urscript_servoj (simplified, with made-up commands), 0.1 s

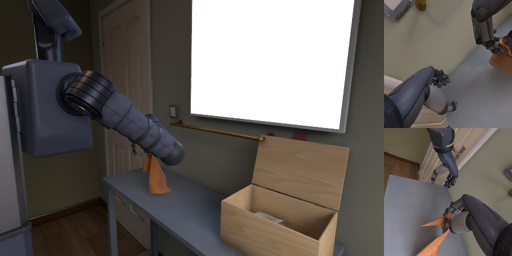R joints 50 12 -63 96 35 -70 23, 525 89 185, 5 3 -100, 70 71 6, 0, tips 16 43 123, 21 57 125, 4 56 125, -13 51 122, -27 53 110. L joints 76 57 -100 100 49 -37 45, 580 240 153, 6 -2 -100, -94 34 -7, 51, tips 15 -14 124, 21 -80 126, 4 -80 126, -13 -80 121, -28 -82 109. Torso joints 799. Camera -224 -815 506, 77 62 -15, 63 -77 1
right: servoj([0.8705, 0.2035, -1.0980, 1.6678, 0.6038, -1.2221, 0.3997])
right: rq_move(255)
right: set_thumb([0.016, 0.043, 0.123])
right: set_index([0.021, 0.057, 0.125])
right: set_middle([0.004, 0.056, 0.125])
right: set_ring([-0.013, 0.051, 0.122])
right: set_little([-0.027, 0.053, 0.110])
left: servoj([1.3272, 0.9935, -1.7406, 1.7539, 0.8520, -0.6373, 0.7805])
left: rq_move(120)
left: set_thumb([0.015, -0.014, 0.124])
left: set_index([0.021, -0.080, 0.126])
left: set_middle([0.004, -0.080, 0.126])
left: set_ring([-0.013, -0.080, 0.121])
left: set_little([-0.028, -0.082, 0.109])
set_torso([0.799])

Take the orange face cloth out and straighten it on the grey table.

right: servoj([0.9121, 0.2287, -1.0884, 1.6723, 0.7193, -1.1970, 0.2639])
right: set_thumb([0.017, 0.052, 0.119])
right: set_index([0.020, 0.049, 0.122])
right: set_middle([0.004, 0.053, 0.124])
right: set_little([-0.028, 0.054, 0.110])
left: servoj([1.3271, 0.9933, -1.7405, 1.7544, 0.8514, -0.6382, 0.7812])
left: set_index([0.021, -0.079, 0.126])
left: set_little([-0.028, -0.083, 0.109])
